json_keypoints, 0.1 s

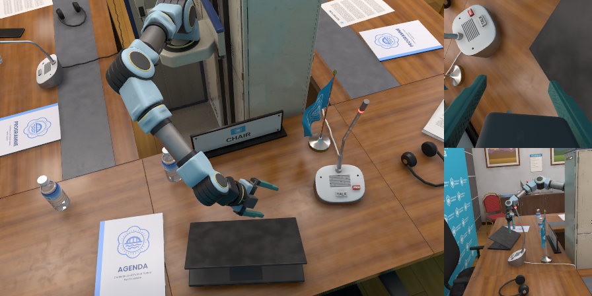R 795 -39 894, -6 65 -76, 45 -66 -60, 80. Camera 1303 -262 1893, -59 12 -80, 29 95 -7
{"arm": {"points": [801.6, -117.5, 984.8, 772.1, -6.3, 924.1, 817.0, -72.3, 863.9]}}

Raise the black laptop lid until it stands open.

{"arm": {"points": [804.2, -162.0, 982.3, 781.5, -44.8, 930.8, 811.5, -111.6, 862.7]}}
